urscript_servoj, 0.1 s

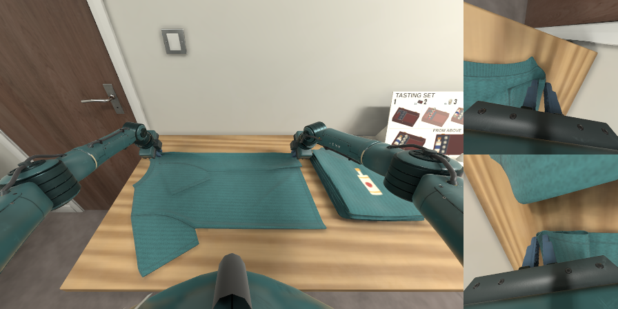R joints 76 27 -94 42 -102 47 -69, 711 -292 30, 49 0 -87, -87 0 -49, 9. L joints 71 28 -77 36 72 -50 100, 714 342 31, 49 0 -87, 87 1 49, 14. Torso joints 388. Base. Head 0 40. Camera 114 0 526, 77 0 -64, 0 -100 0
servoj([1.3299, 0.4663, -1.6372, 0.7341, -1.7755, 0.8138, -1.1993]) # right
rq_move(234) # right
servoj([1.2395, 0.4948, -1.3478, 0.6306, 1.2647, -0.8650, 1.7472]) # left
rq_move(222) # left
set_torso([0.388])
set_base([0.000, 0.000, 0.0000])
set_head([0.0017, 0.6991])

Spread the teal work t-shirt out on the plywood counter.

servoj([1.3297, 0.4609, -1.6350, 0.7228, -1.7795, 0.7989, -1.2017]) # right
rq_move(209) # right
servoj([1.2434, 0.4852, -1.3434, 0.6151, 1.2635, -0.8537, 1.7400]) # left
rq_move(208) # left
